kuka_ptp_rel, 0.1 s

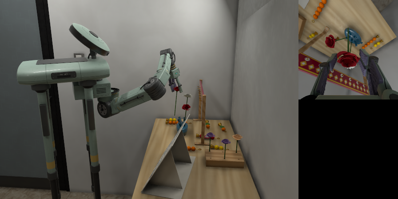R joints 56 113 -60 107 107 -99 44, 687 37 331, 31 3 -95, -26 96 -6, 58. Torso joints 614. Base. Camera -28 -1615 802, 29 91 -29, 95 -31 -2

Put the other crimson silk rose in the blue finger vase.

PTP_REL {A1 -3.86, A2 0.62, A3 -2.08, A4 -2.61, A5 -0.49, A6 0.38, A7 -1.23}
GRIP(48.1)
SET_torso({t1 -1.0})
